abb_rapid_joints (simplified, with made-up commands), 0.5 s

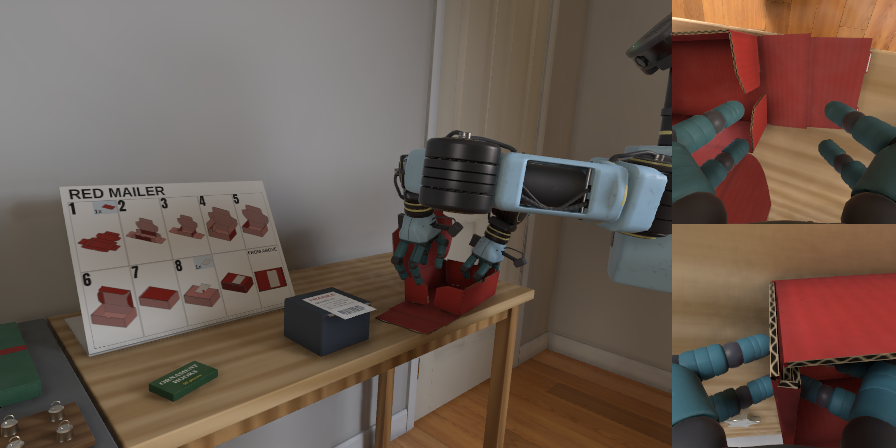R joints 86 46 -102 124 62 -72 -5, 435 -113 12, 31 7 -95, 2 100 8, 11, tips 19 -15 107, 19 12 107, -19 13 107, -19 -13 107. L joints 99 55 -98 112 101 -75 -37, 446 152 99, 2 -24 -97, 5 97 -24, 61, tips 18 39 124, 19 -38 122, -19 -39 123, -19 38 122. Torso joints 574. Base. Camera 11 989 361, 62 -77 -18, -78 -63 4
T_ROB_R: MoveAbsJ [86.3,46.4,-102.0,123.9,61.6,-72.3,-5.1], v10, fine, tool0;
T_ROB_R: g_MoveTo 10.6;
T_ROB_R: Set_thumb [18.5,-14.8,107.4];
T_ROB_R: Set_index [18.6,11.9,107.1];
T_ROB_R: Set_middle [-18.6,13.3,107.1];
T_ROB_R: Set_ring [-18.6,-13.0,106.7];
T_ROB_L: MoveAbsJ [98.8,54.6,-98.0,111.9,101.2,-75.2,-36.8], v10, fine, tool0;
T_ROB_L: g_MoveTo 61.3;
T_ROB_L: Set_thumb [18.4,39.1,123.5];
T_ROB_L: Set_index [18.6,-38.4,122.2];
T_ROB_L: Set_middle [-18.6,-38.6,123.0];
T_ROB_L: Set_ring [-18.6,38.4,122.4];
Set_torso [573.8];
Set_base [0.0,0.0,0.0];

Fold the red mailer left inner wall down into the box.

T_ROB_R: MoveAbsJ [90.2,39.1,-99.0,110.8,85.3,-84.9,-15.5], v150, fine, tool0;
T_ROB_R: g_MoveTo 54.3;
T_ROB_R: Set_thumb [18.6,-36.7,119.7];
T_ROB_R: Set_index [18.6,36.5,120.1];
T_ROB_R: Set_middle [-18.6,37.0,120.1];
T_ROB_R: Set_ring [-18.6,-36.8,120.5];
T_ROB_L: MoveAbsJ [88.9,63.7,-98.4,104.8,104.7,-68.3,-55.8], v200, fine, tool0;
T_ROB_L: g_MoveTo 39.7;
T_ROB_L: Set_thumb [18.6,28.2,112.6];
T_ROB_L: Set_index [18.6,-28.1,113.9];
T_ROB_L: Set_middle [-18.6,-28.2,114.3];
T_ROB_L: Set_ring [-18.6,28.4,114.2];
Set_base [0.0,0.1,0.0];
